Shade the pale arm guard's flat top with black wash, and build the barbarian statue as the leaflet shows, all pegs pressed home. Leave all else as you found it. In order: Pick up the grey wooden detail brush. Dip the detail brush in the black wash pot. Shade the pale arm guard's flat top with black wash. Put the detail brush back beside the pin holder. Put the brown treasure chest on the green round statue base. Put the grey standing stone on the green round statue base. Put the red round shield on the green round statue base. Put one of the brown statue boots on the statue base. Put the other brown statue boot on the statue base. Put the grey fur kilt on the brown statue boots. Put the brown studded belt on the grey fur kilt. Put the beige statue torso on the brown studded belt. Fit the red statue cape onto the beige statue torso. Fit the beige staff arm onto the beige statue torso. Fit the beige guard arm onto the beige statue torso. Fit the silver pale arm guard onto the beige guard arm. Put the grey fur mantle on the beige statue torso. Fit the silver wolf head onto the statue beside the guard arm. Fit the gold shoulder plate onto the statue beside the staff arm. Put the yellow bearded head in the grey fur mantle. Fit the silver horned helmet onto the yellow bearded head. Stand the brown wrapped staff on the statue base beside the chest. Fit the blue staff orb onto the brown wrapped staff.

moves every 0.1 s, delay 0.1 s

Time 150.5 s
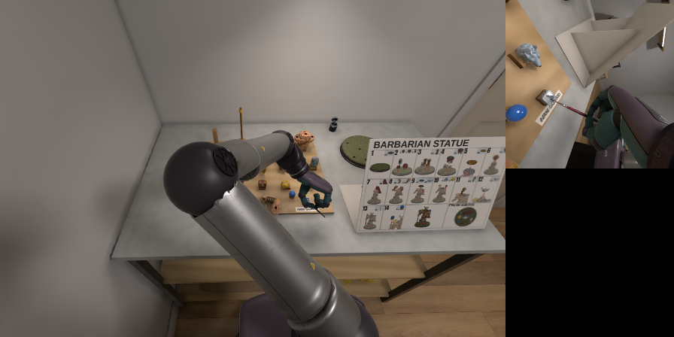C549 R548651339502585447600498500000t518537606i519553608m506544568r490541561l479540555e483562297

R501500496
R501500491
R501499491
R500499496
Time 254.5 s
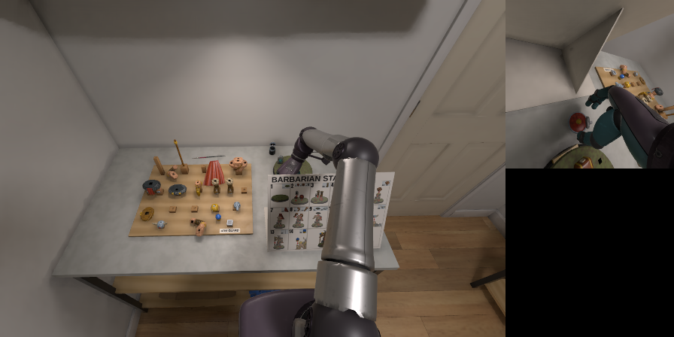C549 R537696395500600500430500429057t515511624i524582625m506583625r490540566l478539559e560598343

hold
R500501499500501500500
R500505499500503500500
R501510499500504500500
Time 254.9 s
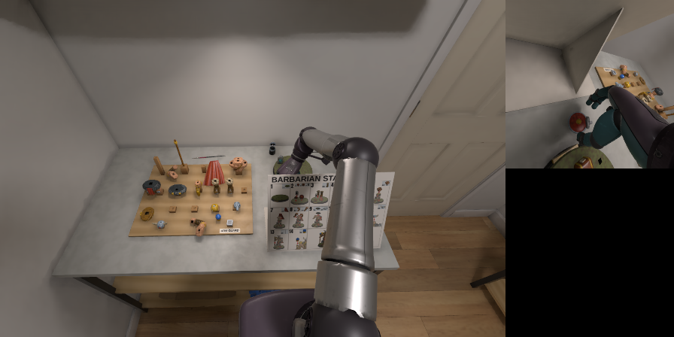C549 R537696395500600500429500429057t515510624i524583625m506583625r490540566l478539560e560598343

R501514499500505500500
R501516499500505500500
R500516499
R500513499
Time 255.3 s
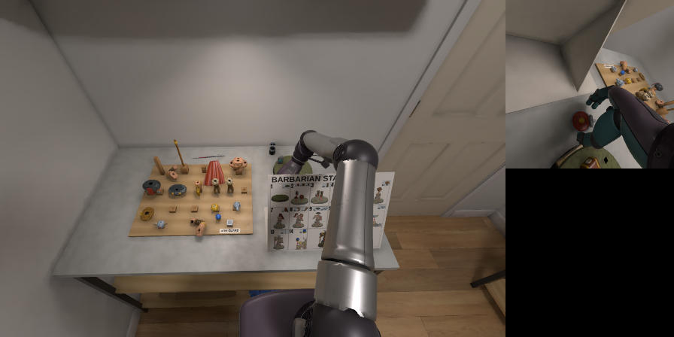C549 R537701395500600500425500433057t515510624i524583625m506583625r490540566l478539560e561601343

R500510499
R500506499
hold
hold
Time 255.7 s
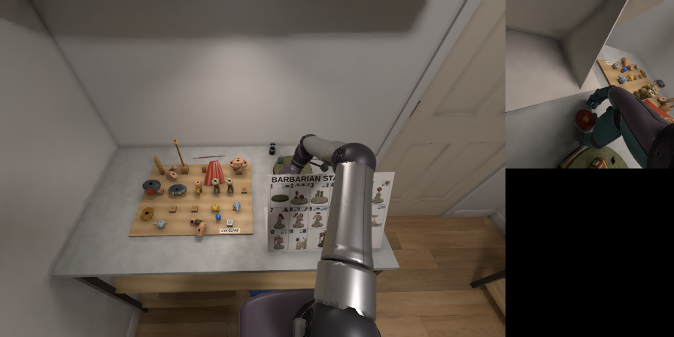C549 R537704395500600500425500434057t515510624i524583625m506583625r490540566l478539560e561603344

hold
R500500499
R500502499
R500503499
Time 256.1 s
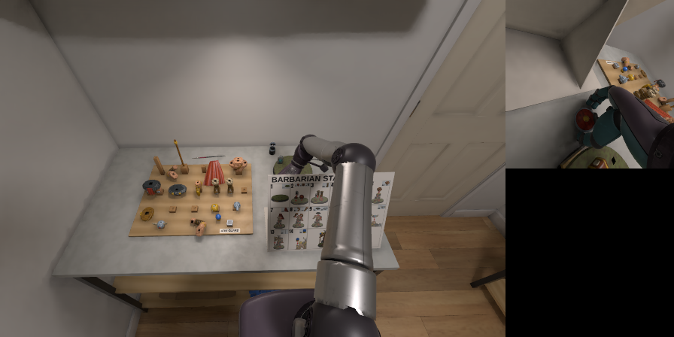C549 R537704395500600500425500434057t515510624i524583625m506583625r490540566l478539560e561603344

R500504499
R500503499
R500502499
R500502499
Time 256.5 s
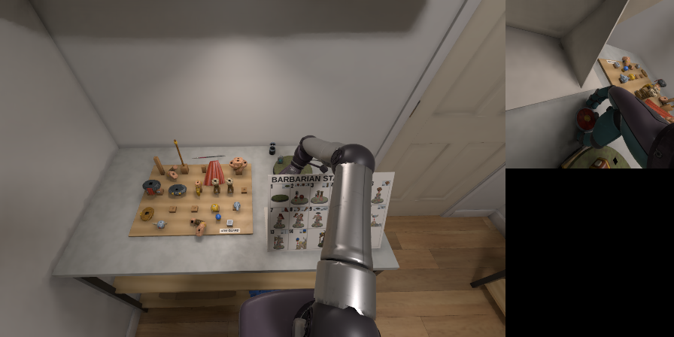C549 R537706395500600500425500434057t515510624i524583625m506583625r490540566l478539560e560604344

R500499499
hold
Rm500500501
hold
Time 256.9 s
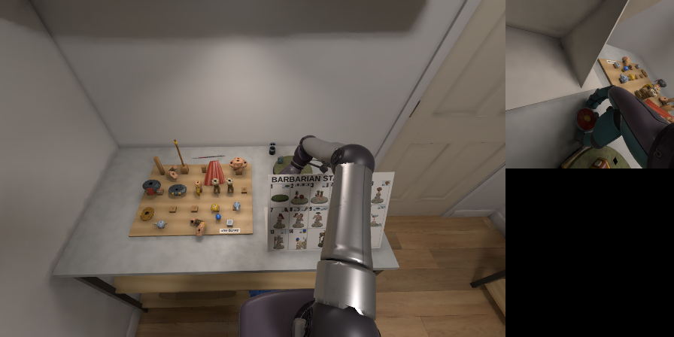C548 R538705393500600500426500433057t515510624i524583625m506583625r490540566l478539560e561603342

hold
hold
R500500499t500501500i500499500m500499500
Rt500505500i500495500m500495500
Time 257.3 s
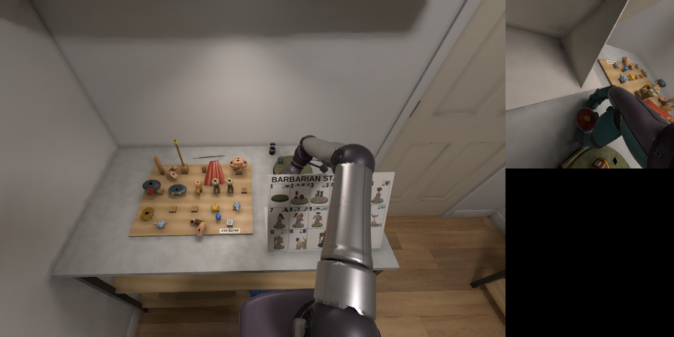C549 R537705395500600500425500434057t515510624i524583625m506583626r490540566l478539560e560604344

hold
Rt500505500i500495500m500495500
R500499499t500504500i500495500m500494500
Rt500504500i500495500
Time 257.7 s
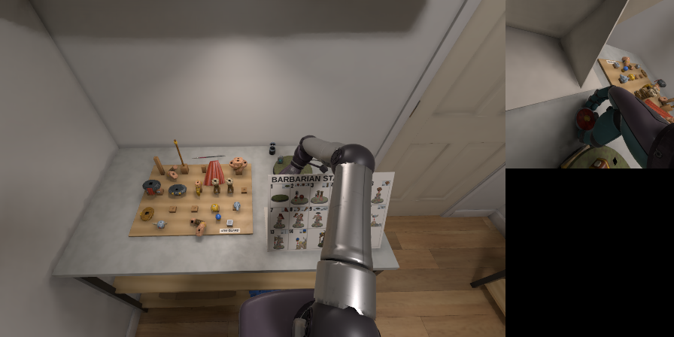C549 R537705395500600500425500434046t515516624i524577625m506577626r490540566l478539560e561604344

Rt500504500i500495500m500494500
Rt500499500i500495500m500500499
Rt500501500i500499500m500499499
Rt500507499i500499500m500497499r500500499l500500499
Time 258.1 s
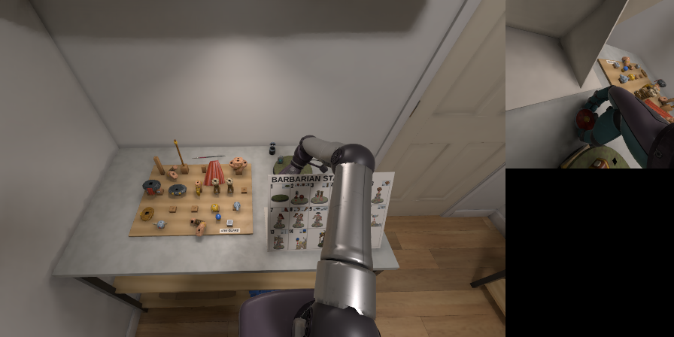C549 R537705395500600500425500434043t515515625i524572626m506575625r490540566l478539560e560604344

Rt501510498i499498499m500495499r500500497l501500498
Rt501509499l501500497
Ri499496499m500495499r500500497
Rt500504500r500500497l500500498
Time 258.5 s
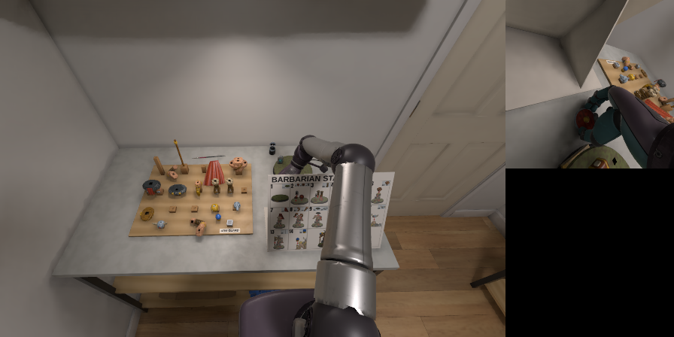C549 R537705395500600500425500434036t516522624i523572625m506573625r490540564l479539557e560604344

Rt500506499i500496500m500495499l500501498
Rt500507499i500496500m500495499r500501498
Rt500509498i500495499m500494499r500501498l500501498
R501498499t500510498i499494499m500493499r500501497l500501498
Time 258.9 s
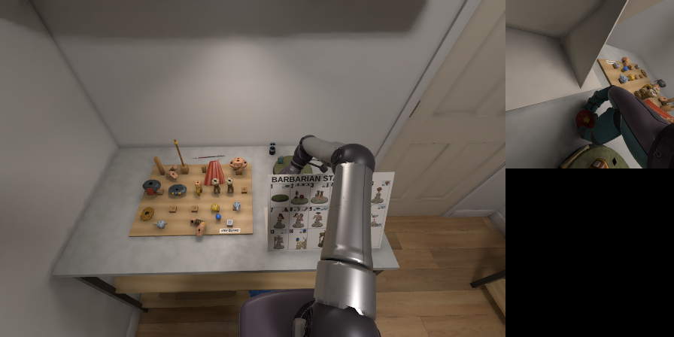C548 R537704393500600500426500433035t516522624i524571625m507573625r490541561l479540555e561603342

R501494499t500512498i499493499
R501487499i499494499m499493498r500501497l500501498
R500481499i500496499m499493498l500501498
R500476499
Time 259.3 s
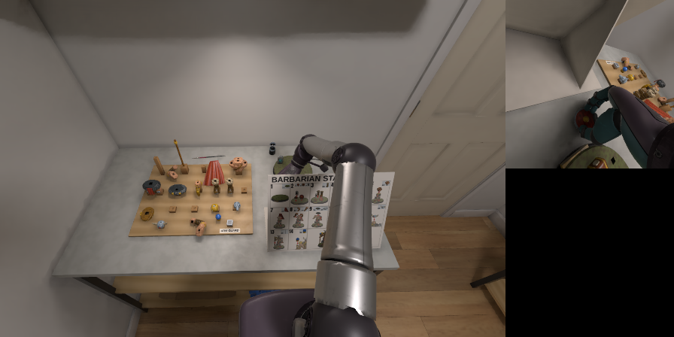C549 R537703395500600500425500434031t516524624i523568625m506571625r490542558l478541552e561601343

R500476499m500493498r499501499
R500479499
R500486499
R500491499
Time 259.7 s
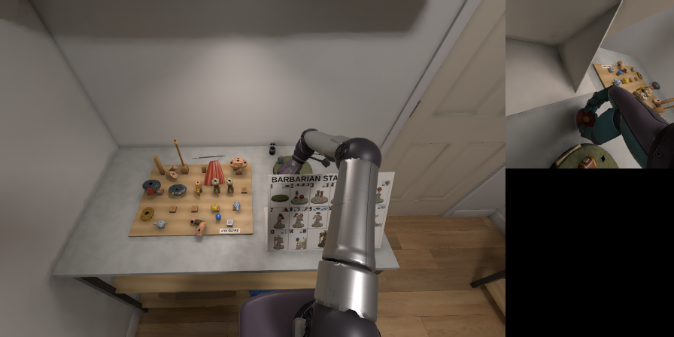C549 R537696395500600500425500434029t516524624i523564624m506572626r490542556l478542551e561596342

hold
hold
hold
R500498499
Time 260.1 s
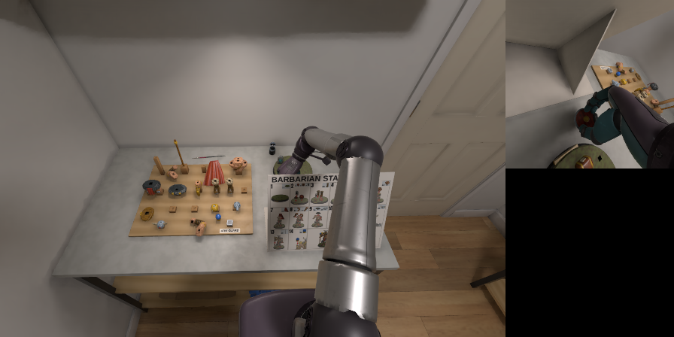C549 R537694395500600500425500434029t516524624i523564624m506572626r490542556l478542551e561596342

R500493499
R500487499500501500500
R500482499500503500500
R501479500500506500500
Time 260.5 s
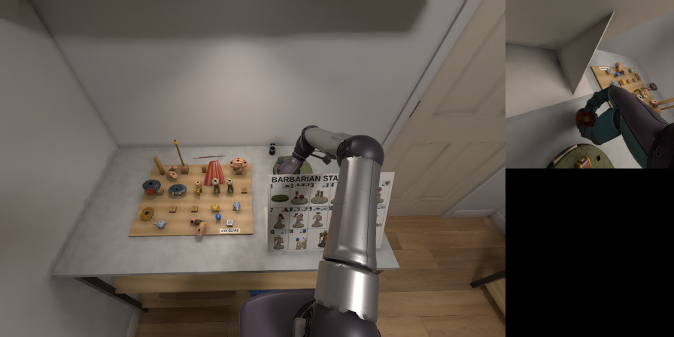C549 R537692395500600500425500434029t516524624i523564624m506572626r490542556l478542551e561593341

R501478500500512500500
R500479501499517499500
R500480501499521499500
R500480502499523499500
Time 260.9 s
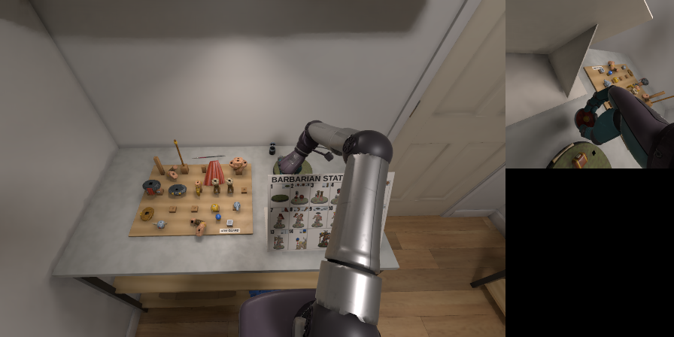C549 R537685395501600499416500446029t516524624i523564624m506572626r490542556l478542551e563587338

R500480502499525499500
R500479502499525499500
R500479502499525499500
R500479502499525499500
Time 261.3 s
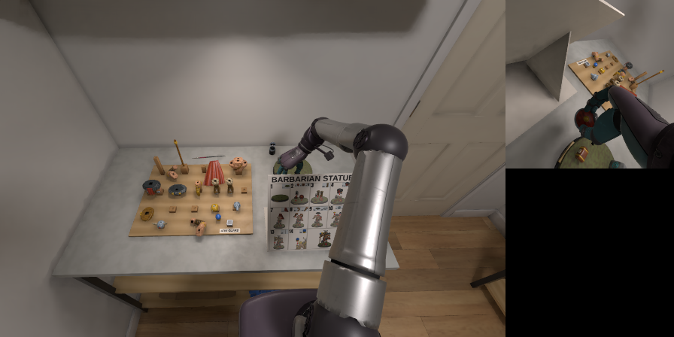C549 R537677396502600497403501475029t516524624i523564624m506572626r490542556l478542551e565579333

R500480502499525499500
R500480502499524500500
R501480503499524500500
R500479503499524500500
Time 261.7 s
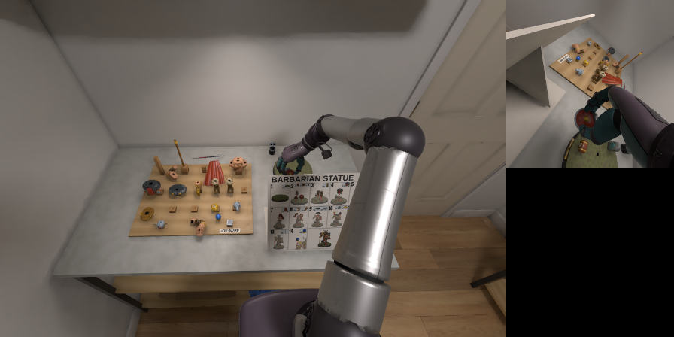C549 R537671397502600495400502503029t516524624i523564624m506572626r490542556l478542551e566572328

R500479503499525500500
R500480502499525500500
R500480502499525500500
R500480502498524500500
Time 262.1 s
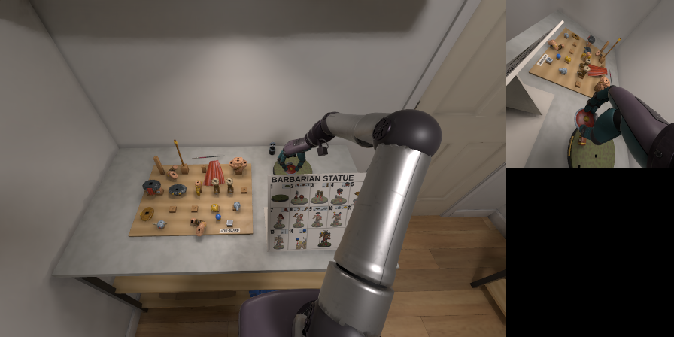C548 R537664397500600494404502527029t516524624i523564624m506572626r490542556l478542551e566563321

R500480502498524500500
R499480503498524500500
R498480503499524500500
R496480504499525500500e480480486
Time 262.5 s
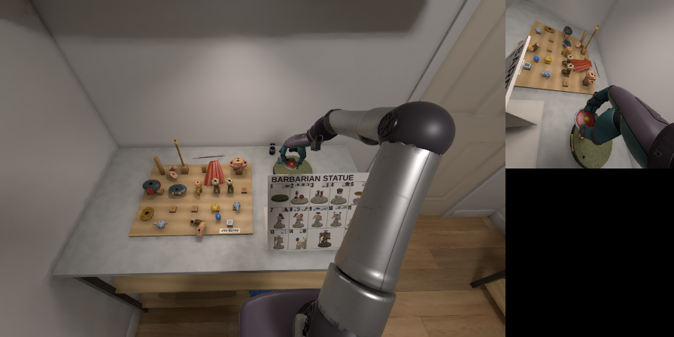C548 R537658398498600491415503553029t516524624i523564624m506572626r490542556l478542551e562556316

R495481505499525500500
R493482506499524500500
R491484506499524500500
R490485507499524500500
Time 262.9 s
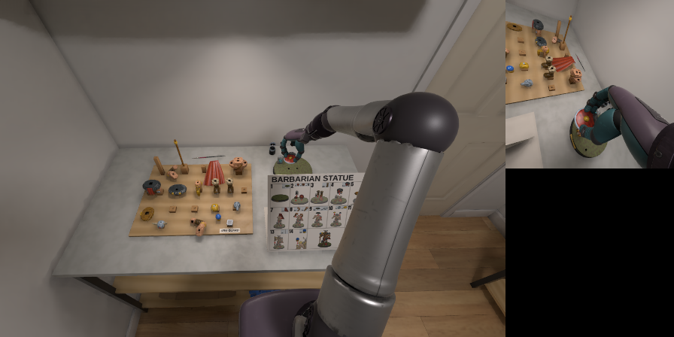C548 R535651400495599491436504577029t516524624i523564624m506572626r490542556l478542551e555551312

R488487508499525501500
R487488508499525501500
R486491508499525501500
R486492509499524501500
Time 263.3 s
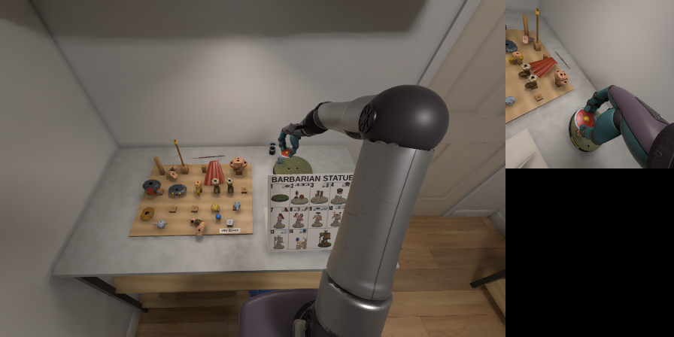C548 R531648403492599491458505591029t516524624i523564624m506572626r490542556l478542551e547547310

R485494509499524501500
R485496509499524501500
R485497508500523501500
R486498506500521501500
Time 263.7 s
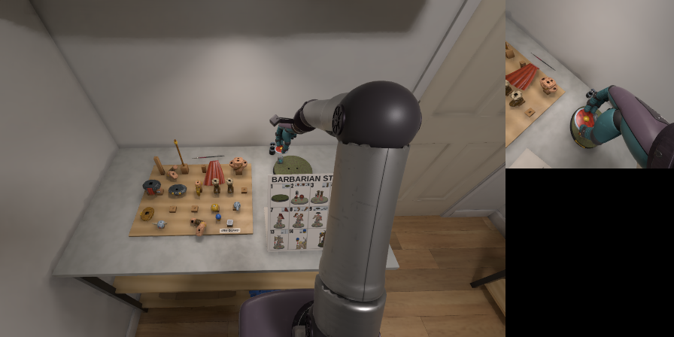C548 R525646407488599492488506599029t516524624i523564624m506572626r490542556l478542551e535546309

R489498505500516501500
R493498503500511500500
R496499502500507500500
R498499500500504500500
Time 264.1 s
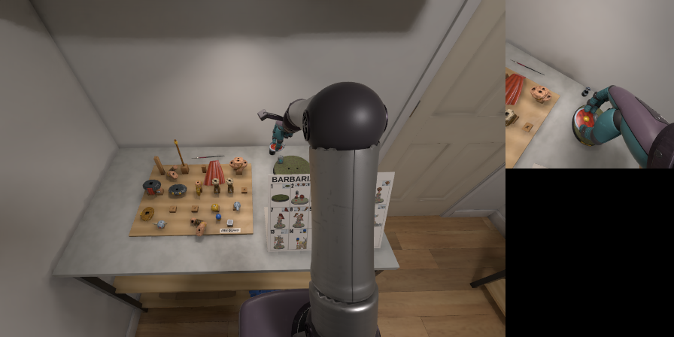C548 R522646408486599494503506600029t516524624i523564624m506572626r490542556l478542551e528546308

hold
R500499499500501500500
R501500499
hold
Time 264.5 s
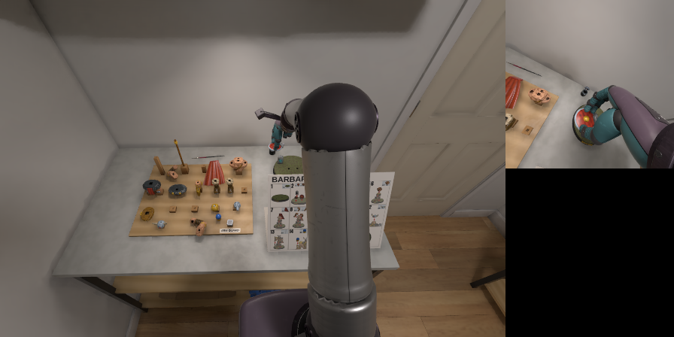C548 R521646408486599495505506600029t516524624i523564624m506572626r490542556l478542551e527547308

hold
hold
R501499499
hold
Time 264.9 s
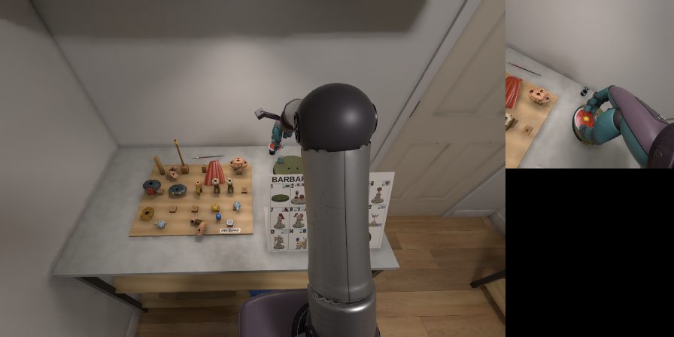C548 R522646408486599494505506600029t516524624i523564624m506572626r490542556l478542551e527547308

R502499499
hold
hold
hold
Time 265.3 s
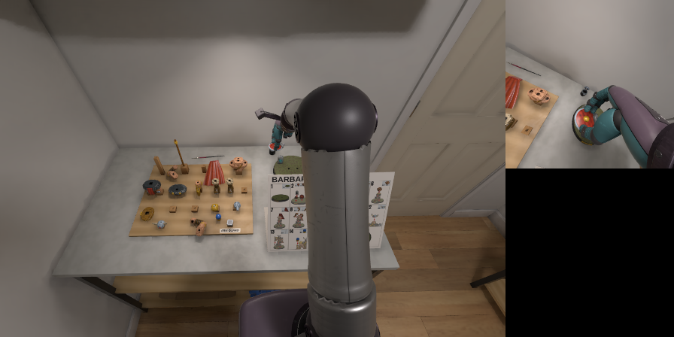C548 R522646409486599494506506600029t516524624i523564624m506572626r490542556l478542551e527547308

hold
B500505500
B500513500
B500522500
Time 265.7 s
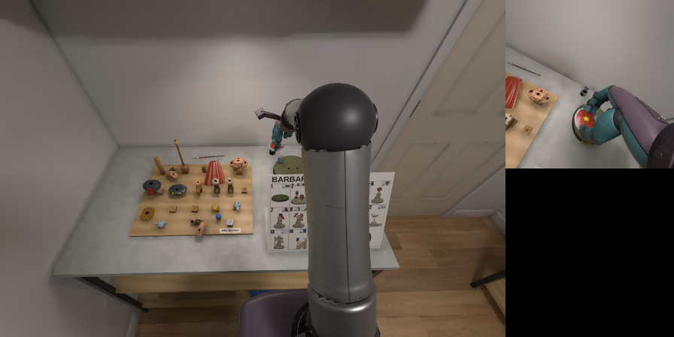C548 R520646409486599494506506600029t516524624i523564624m506572626r490542556l478542551e524547308

B500531500
B500540500
B500547500
B500553500
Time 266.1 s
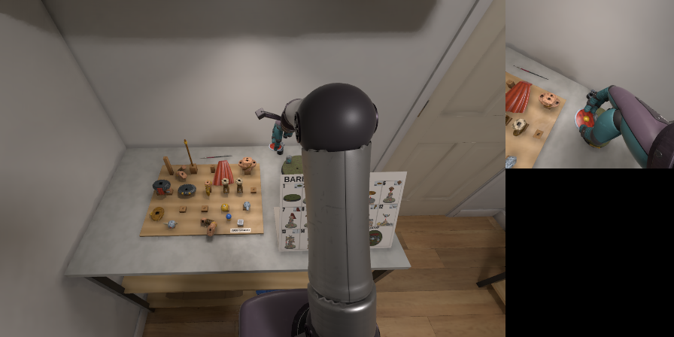C549 R511650408486599494505506600029t516524624i523564624m506572626r490542556l478542551e513550308

B500558500
B500563499
B500566499
B501568500
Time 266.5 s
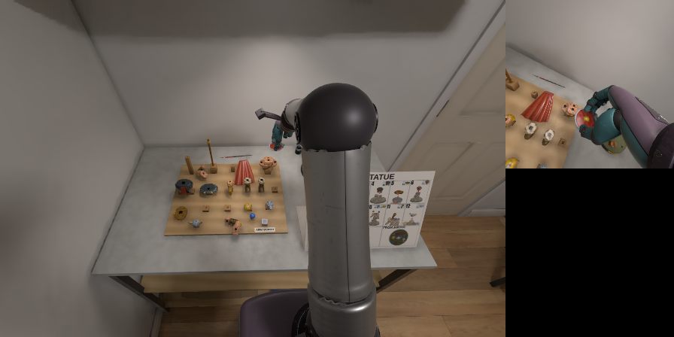C549 R512647408486599495506506600029t516524624i523564624m506572626r490542556l478542551e516547308

B501569500
B500569500
B500567500
B500564500
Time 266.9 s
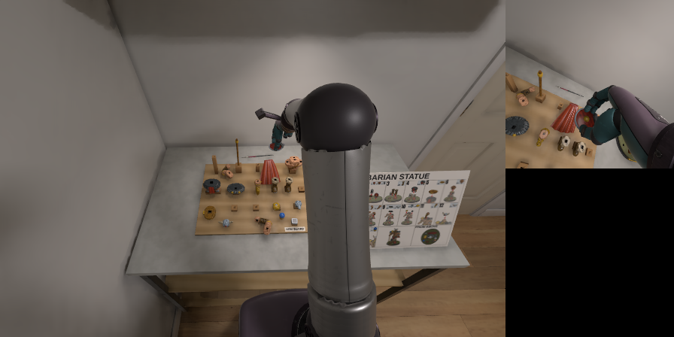C548 R511646410486599494505506600029t516524624i523564624m506572626r490542556l478542551e513546310

B500560499
B500554499
B500547500
B500540500
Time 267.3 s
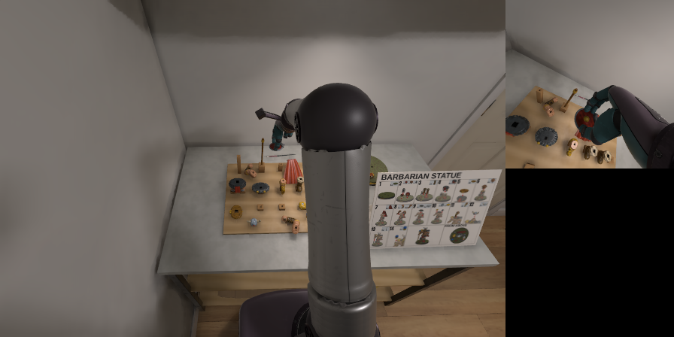C549 R514645407486599494506506600029t516524624i523564624m506572626r490542556l478542551e520545307

B500533500
B500524500
B500515500
hold
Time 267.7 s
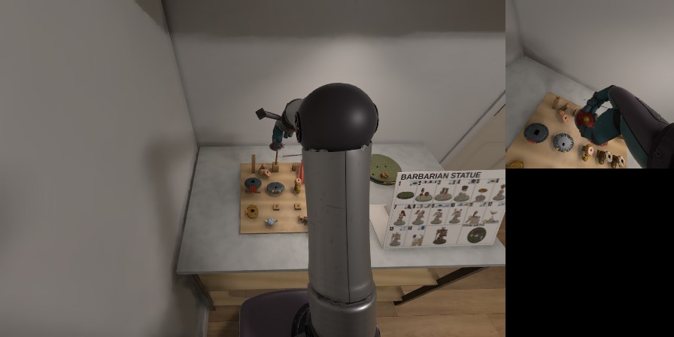C549 R520645410486599495506506600029t516524624i523564624m506572626r490542556l478542551e525546310

hold
hold
hold
hold
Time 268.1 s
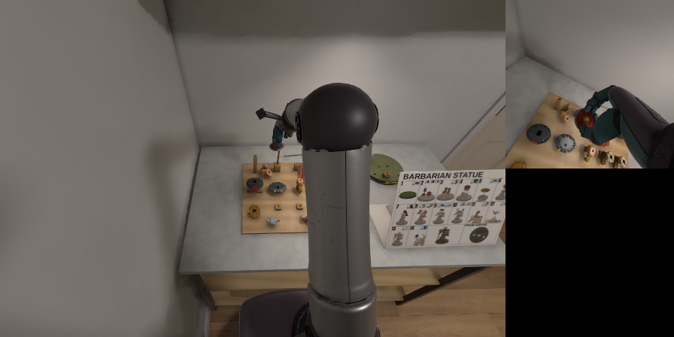C549 R522642407486599494505506600029t516524624i523564624m506572626r490542556l478542551e527542307

hold
hold
hold
R501499499500502501500
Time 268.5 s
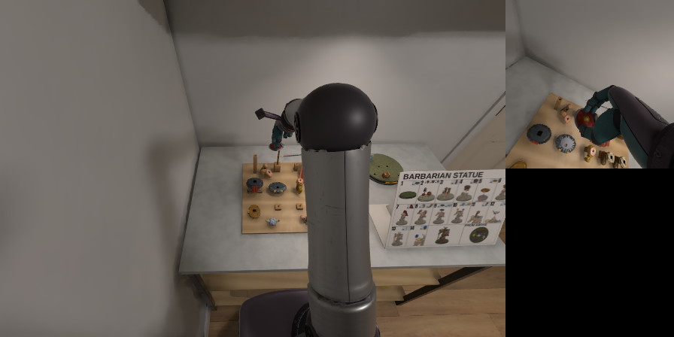C549 R522642407486599494505506600029t516524624i523564624m506572626r490542556l478542551e527542307

R500500499499504503500
R499500500498508505500
R499501501497511508500
R498501502497515510500
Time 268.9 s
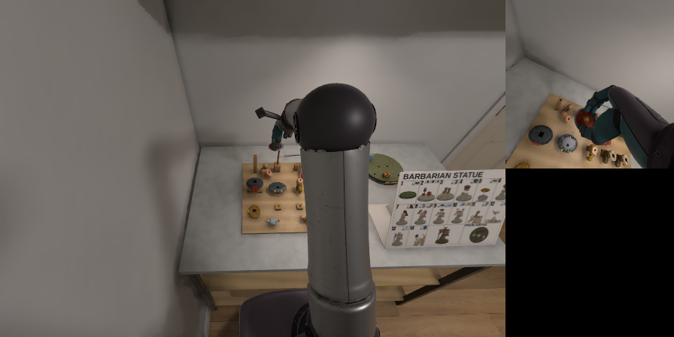C549 R521642407482598494510508599029t516524624i523564624m506572626r490542556l478542551e526543308

R498502502498518512500
R497502501498519513500
R497502501499520514500
R497502501499520514500
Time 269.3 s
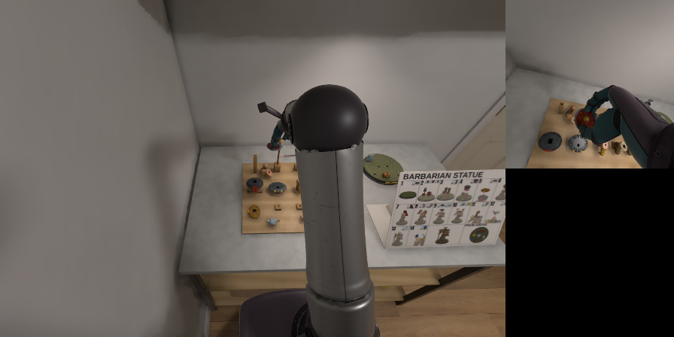C549 R519643408466594497531515594029t516524624i523564624m506572626r490542556l478542551e525544308

R497502501500520514500
R497503500501520514500
R497503500502520514500
R497503500502520514500
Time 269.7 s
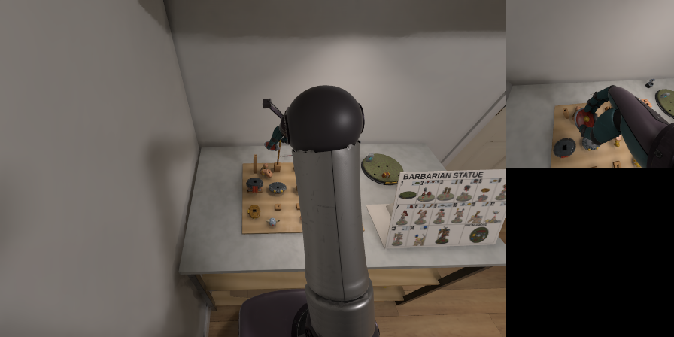C549 R517644409451587507549521585029t516524624i523564624m506572626r490542556l478542551e524544308

R496502500503520514500
R496502500504519514500
R496503499505519513500
R497503499505520513500
